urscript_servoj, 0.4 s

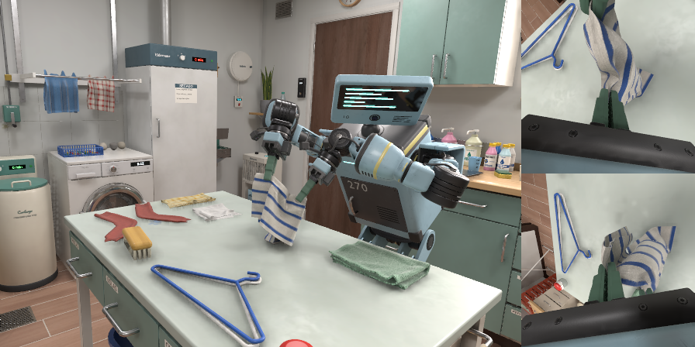R joints 142 0 -93 51 -85 77 -67, 684 31 1074, 42 19 -89, -77 -43 -46, 2. L joints 121 32 -71 104 64 -84 13, 608 92 1014, 58 -20 -79, -71 -60 -37, 3. Torso joints 342. Base. Camera 1402 835 1300, -64 -74 -20, -76 65 3
servoj([2.4864, 0.0086, -1.6206, 0.8862, -1.4800, 1.3354, -1.1682]) # right
rq_move(250) # right
servoj([2.1106, 0.5553, -1.2396, 1.8185, 1.1204, -1.4734, 0.2330]) # left
rq_move(248) # left
set_torso([0.342])
set_base([0.000, 0.000, 0.0000])

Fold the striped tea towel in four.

servoj([2.4942, -0.0341, -1.6308, 0.8286, -1.4927, 1.3478, -1.2400]) # right
rq_move(247) # right
servoj([2.1430, 0.5640, -1.2644, 1.8532, 1.1123, -1.4796, 0.3492]) # left
rq_move(255) # left
set_torso([0.336])
